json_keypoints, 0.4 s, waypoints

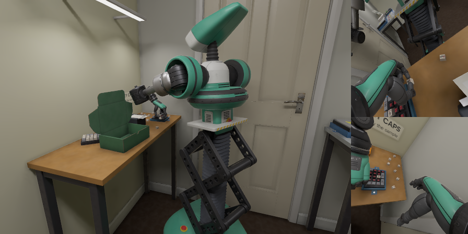R 473 -153 183, 0 0 -100, 100 0 0, 96, tips 15 -12 123, 21 106 124, 4 106 125, -13 107 122, -28 104 102. L 468 36 39, 1 0 -100, 84 54 0, 3, tips 18 -33 106, 18 -59 108, 7 -43 66, -10 -40 58, -21 -40 53. Base. Camera -607 755 392, 75 -60 -26, -62 -78 0
{"right": {"points": [473.3, -153.4, 302.5, 415.2, -153.3, 182.6, 531.2, -153.3, 182.5], "thumb": [14.9, -12.0, 123.1], "index": [21.1, 105.6, 124.2], "middle": [3.9, 106.3, 125.3], "ring": [-12.6, 106.7, 121.6], "little": [-28.2, 104.3, 102.2]}, "left": {"points": [466.9, 36.2, 159.3, 477.4, 42.6, 39.4, 457.7, 30.0, 39.3], "thumb": [18.3, -32.9, 106.3], "index": [18.1, -59.1, 108.2], "middle": [6.6, -43.4, 65.7], "ring": [-9.6, -40.4, 58.3], "little": [-21.2, -39.5, 53.0]}, "base": [0.0, 0.0, 0.000]}

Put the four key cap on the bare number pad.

{"right": {"points": [473.0, -153.0, 302.7, 415.0, -152.9, 182.7, 531.0, -153.0, 182.7]}, "left": {"points": [496.2, 29.7, 196.7, 500.1, 39.0, 76.7, 493.8, 20.0, 76.7], "thumb": [18.1, -37.7, 103.4], "index": [19.2, -52.0, 104.6], "middle": [6.6, -43.8, 64.0], "ring": [-9.7, -41.4, 56.6], "little": [-20.9, -39.9, 52.5]}}
